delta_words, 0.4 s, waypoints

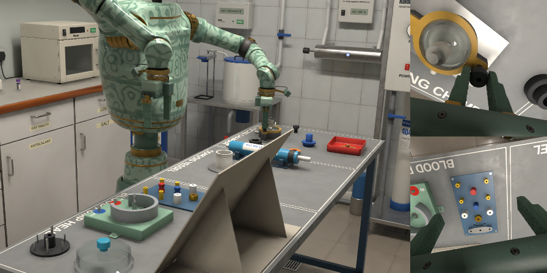R -131 377 1586, 0 100 0, 40 0 92, 110. L 259 530 2192, -1 100 1, -11 0 -99, 25. Base. Camera 601, 1 26 97, 100 -3 0

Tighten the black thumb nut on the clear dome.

R right 0 L right 0 tipnear 1 cw 53 close 13 B500500500
